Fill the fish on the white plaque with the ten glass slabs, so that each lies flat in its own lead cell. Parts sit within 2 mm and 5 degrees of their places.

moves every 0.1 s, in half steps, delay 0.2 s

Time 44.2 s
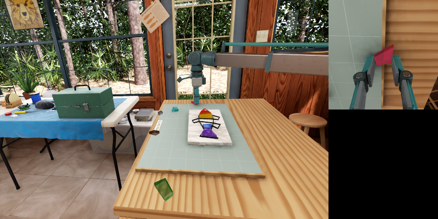C521 R541578485500600500509500600028e562522472

R500498500500500500492
R500488500
R500474498
R501456492500502500500
R503446482500504500500
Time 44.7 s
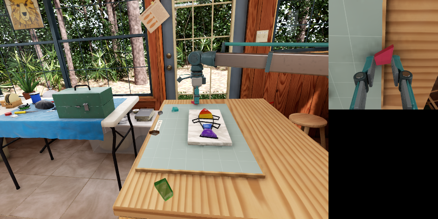C521 R541578485500600500509500600027e562522472

R509448455500512500500
R515458421500520500500
R523476386500528500500
R527488362500534500500
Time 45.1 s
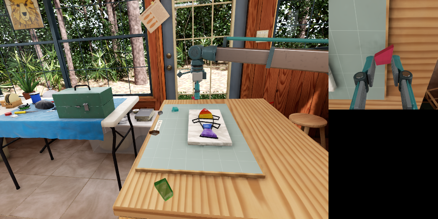C521 R541569482500600500512500599027e562515469

R531496349500536500500
R532498343500538500500
R530500341500538500500
R530502345498538500500
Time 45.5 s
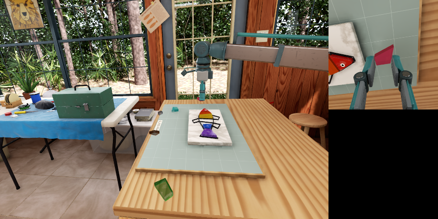C521 R545566465500600500527500596027e567512450

R527508359498536500500
R524514376498532500500
R519516412498522500500
R511516445500514500500
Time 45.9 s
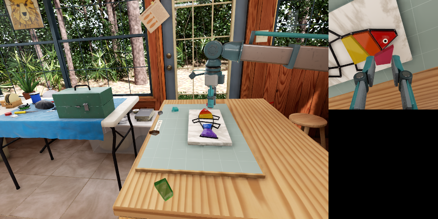C521 R550567435500600500550500587027e573513427

R504510474
hold
hold
hold
